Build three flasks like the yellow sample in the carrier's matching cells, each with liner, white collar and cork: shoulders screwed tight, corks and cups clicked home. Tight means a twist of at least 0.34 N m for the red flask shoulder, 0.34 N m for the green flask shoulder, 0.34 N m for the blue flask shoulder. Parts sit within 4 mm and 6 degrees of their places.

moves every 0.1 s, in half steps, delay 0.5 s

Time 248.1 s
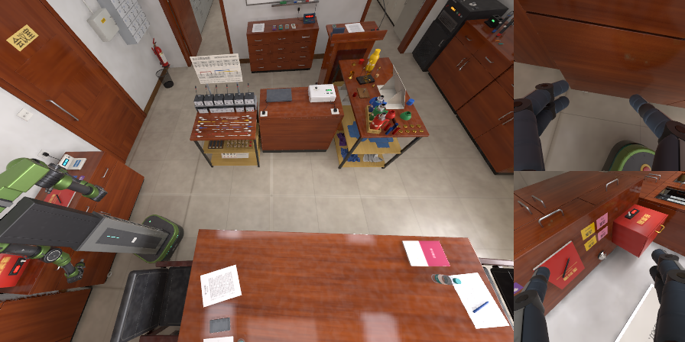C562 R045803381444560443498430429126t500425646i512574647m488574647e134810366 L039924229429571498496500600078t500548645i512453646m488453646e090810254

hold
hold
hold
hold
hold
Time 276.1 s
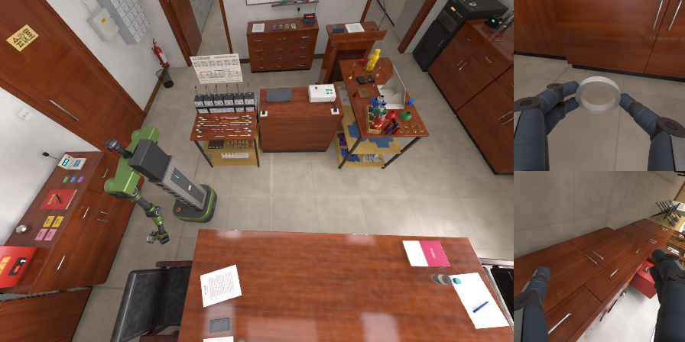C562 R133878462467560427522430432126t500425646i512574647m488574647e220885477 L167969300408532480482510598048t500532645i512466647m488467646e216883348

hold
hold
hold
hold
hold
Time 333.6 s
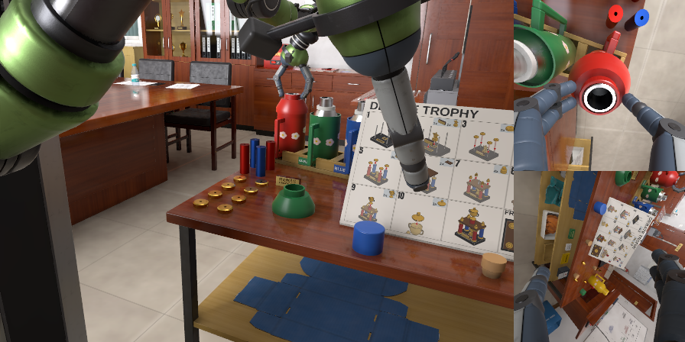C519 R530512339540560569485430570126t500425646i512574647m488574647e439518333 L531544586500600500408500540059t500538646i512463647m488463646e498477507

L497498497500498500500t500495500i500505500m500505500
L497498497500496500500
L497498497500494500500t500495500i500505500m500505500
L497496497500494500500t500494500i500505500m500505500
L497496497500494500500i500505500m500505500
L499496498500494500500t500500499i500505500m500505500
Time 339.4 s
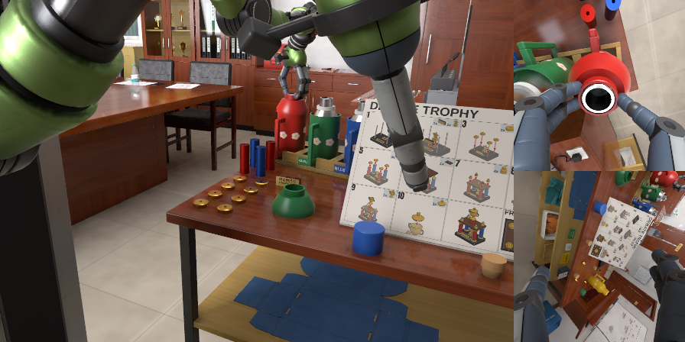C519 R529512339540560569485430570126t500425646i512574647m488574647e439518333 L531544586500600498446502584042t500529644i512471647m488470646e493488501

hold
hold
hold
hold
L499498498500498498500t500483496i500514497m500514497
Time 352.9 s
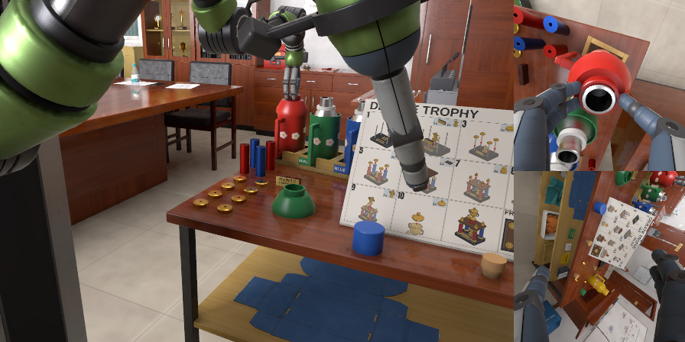C519 R529512339540560569485430570126t500425646i512574647m488574647e439518333 L531545586500600499530501595046t500533645i512469647m488469646e483498494

L498494501502372500500
L498494501501372502500
L496494499501378502500
L496494499501412502500
L494494499500450502500
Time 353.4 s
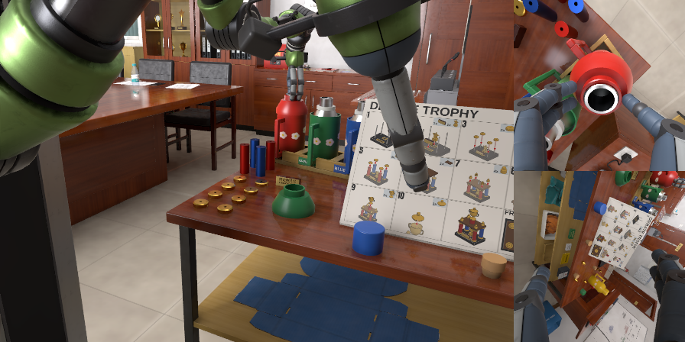C519 R530512339540560569485430570126t500425646i512574647m488574647e439518333 L531545585501600498478502598059t500539645i512463647m488463646e488494496

hold
L497496497
hold
hold
L497498497502498500500t500495500i500505500m500505500
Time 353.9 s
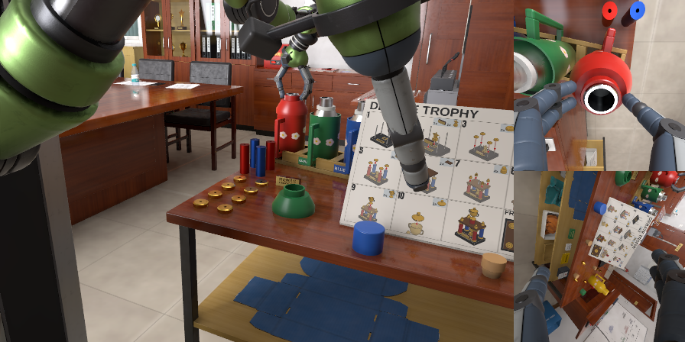C519 R530512339540560569485430570126t500425646i512574647m488574647e439518333 L531545586501600500412501547059t500539646i512463647m488463646e497479506

hold
L497498497502496500500t500495500i500505500
L497498497500494500500t500495500i500505500m500505500
L499498498500494498500t500499500i500505500m500505500
L499498498500494498500t500501500i500505500
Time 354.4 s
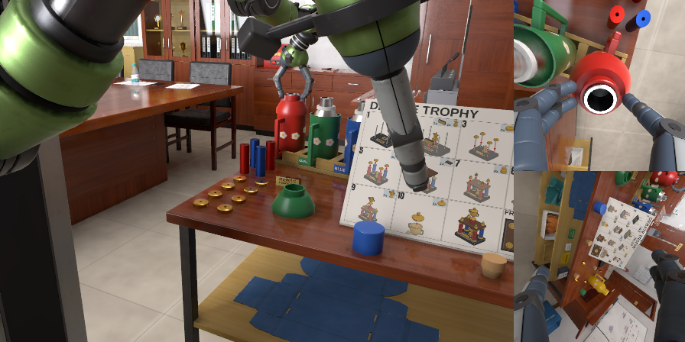C519 R529512339540560569485430570126t500425646i512574647m488574647e439518333 L531544586500600499408500540059t500539646i512463647m488463646e499476508

L499498498500498500500t500493498i500504499
L496500499500508500500t500479494i500512497m500512497
L496500499500544500500t500467489i500521494m500521494
L498500500500584500500t500466487i500525492m500525492
L499500498500616500500i500526491m500526492
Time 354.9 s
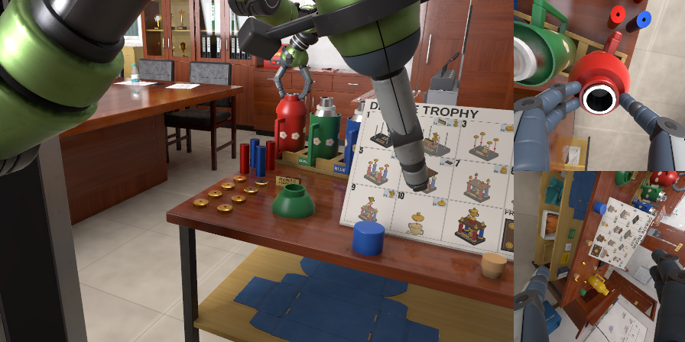C519 R529512339540560569485430570126t500425646i512574647m488574647e439518333 L531545586500600500407500537048t500534646i512469647m488469646e499476508

L499500498500630500500
L497500497502636500500
L497500497502636499500
L497500497502636499500
L498498500502630499500
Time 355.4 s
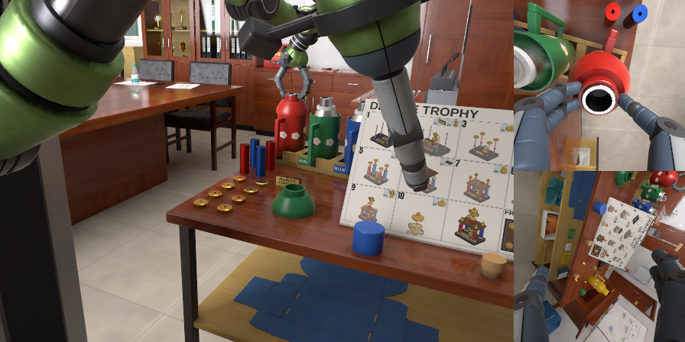C519 R530512339540560569485430570126t500425646i512574647m488574647e439518333 L531545586501600500415501553043t500530645i512470646m488470646e497481505

L498498501502594499500
L500498502502554499500
L498498500
hold
L499498498
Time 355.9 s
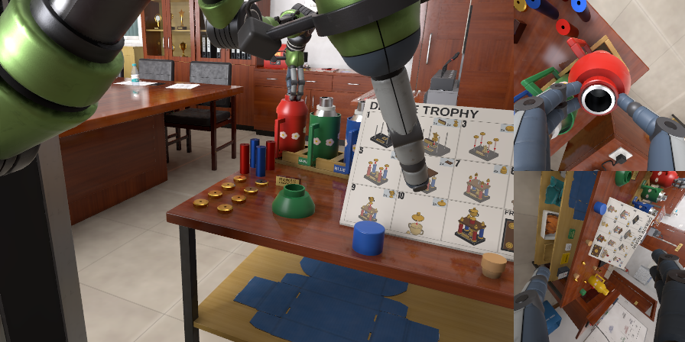C519 R529512339540560569485430570126t500425646i512574647m488574647e439518333 L531545586500600499491501600043t500530644i512470646m488470646e487496495

hold
hold
hold
hold
L499500498
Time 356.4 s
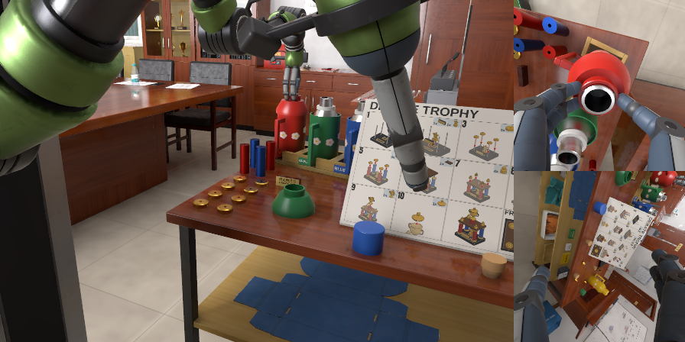C519 R530512339540560569485430570126t500425646i512574647m488574647e439518333 L531545586500600500532501595043t500530644i512470646m488470646e483498494

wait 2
L499500498500498500500t500484496i500514497m500514497
L499500498500496500500t500499500i500500501m500501500
Lt500501500i500499500m500499500
L499500498500488498500t500502500i500497500m500497500
L499500498500460498500t500503500i500496500m500496500
L499498498500424500500t500505500i500494500m500494500
L498496500500398500500t500506500
L498496500502386500500t500505501
L496496499502382500500t500502501
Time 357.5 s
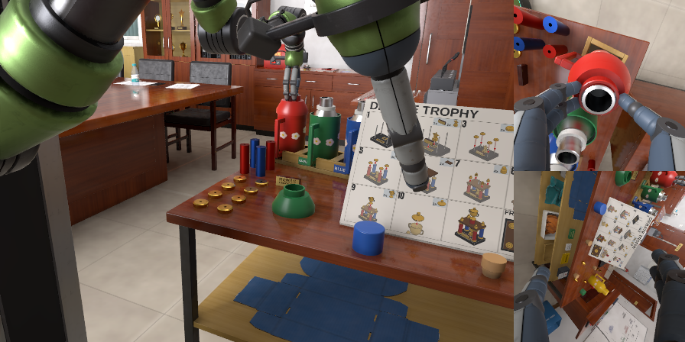C519 R529512339540560569485430570126t500425646i512574647m488574647e439518333 L531545586500600499531501595047t500533645i512469647m488469646e483498494

L496494501501382502500t500500501
L496494501501382502500
L498494500501388502500t500499500
L496494499501420502500
L496496499502454500500
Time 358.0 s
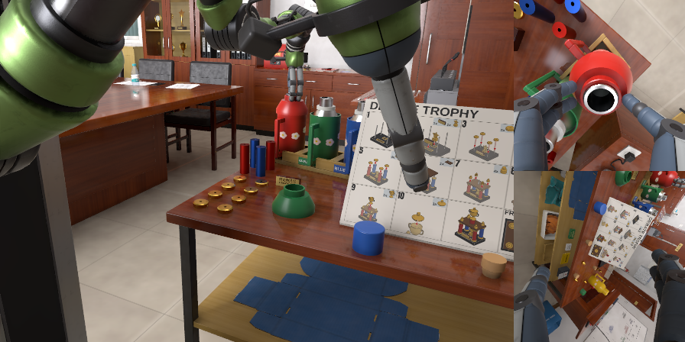C519 R530512339540560569485430570126t500425646i512574647m488574647e439518333 L531545585501600499482501598059t500539645i512463647m488463646e488495496

L497496497500484500500
hold
hold
hold
L498498500500498500500t500495500i500505500m500505500
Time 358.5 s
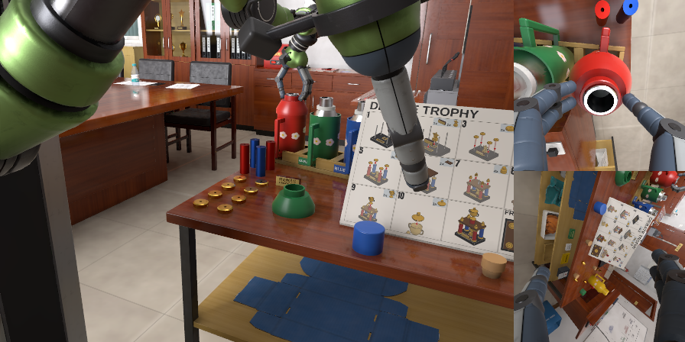C519 R530512339540560569485430570126t500425646i512574647m488574647e439518333 L531545586500600500418500557059t500539646i512463647m488463646e496482504

L498498500500496500500
L496498499500494500500t500495500i500505500m500505500
L496498499500494500500t500495500i500505500m500505500
L496498499500494500500t500495500i500505500m500505500
Lt500500499i500505500m500505500
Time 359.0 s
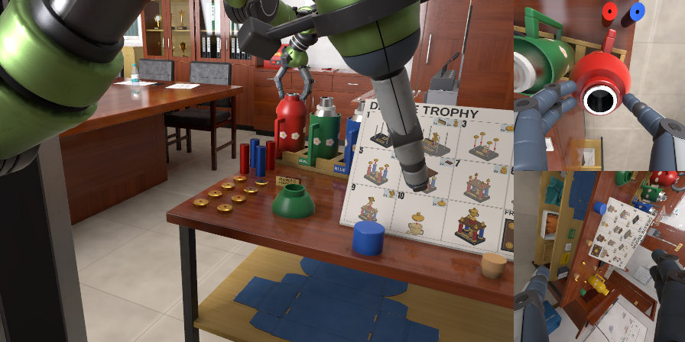C519 R529512339540560569485430570126t500425646i512574647m488574647e439518333 L531545586500600500414500551059t500539646i512463647m488463646e497481505

Lt500499500i500501500m500501500
L499500498500506500500t500486497i500510498m500509498
L499500498500538500500t500473491i500518494m500518495
L499500498500574500500t500465486i500526491m500525492
L497498497500600500500t500467487m500525492
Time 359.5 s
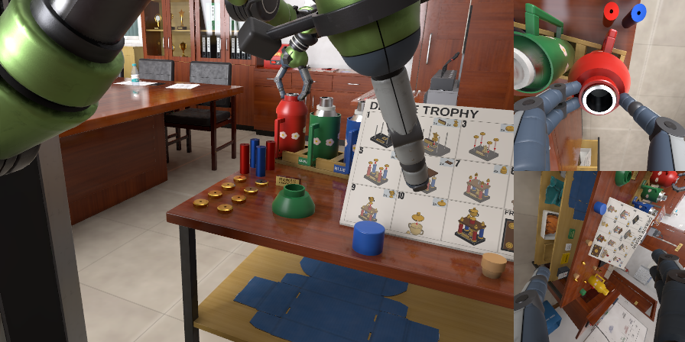C519 R529512339540560569485430570126t500425646i512574647m488574647e439518333 L531545586500600500412500548047t500533646i512469647m488469647e498479506

L497498497500612500500t500468487i500527491m500526491
L497498497500616500500
L499498498502612500500
L498498500502582499500
L498498500502548499500
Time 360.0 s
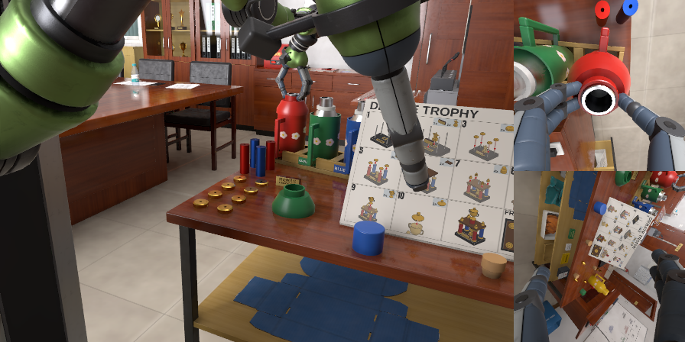C519 R529512339540560569485430570126t500425646i512574647m488574647e439518333 L531545586500600500425500566042t500530645i512470646m488470646e496483504

L496498499i500530490m500523493
hold
hold
hold
L494498499500502500500t500484495i500516496m500511497
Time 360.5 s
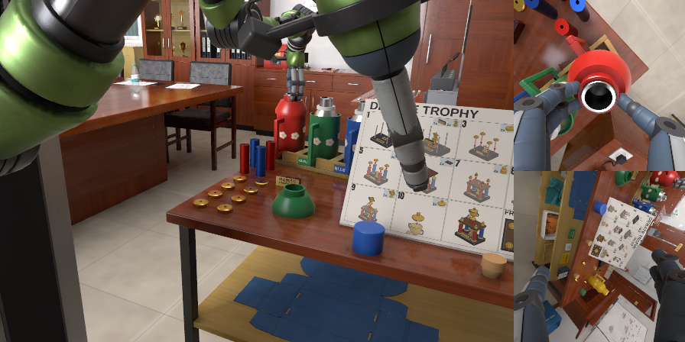C519 R530512339540560569485430570126t500425646i512574647m488574647e439518333 L531545586500600500485500599041t500529644i512469646m488473645e488495496

L494496499500500500500t500501500i500501500m500501500
L496494499500498500500t500501500i500499500m500499500
L496488499500498500500t500502500i500497500m500497500
L497462497t500503500i500496500m500496500
L498432491t500508500i500492500m500490500
L496412466500504500500t500515500i500489500m500483500
L495414437500508500500t500511501i500492500m500486501
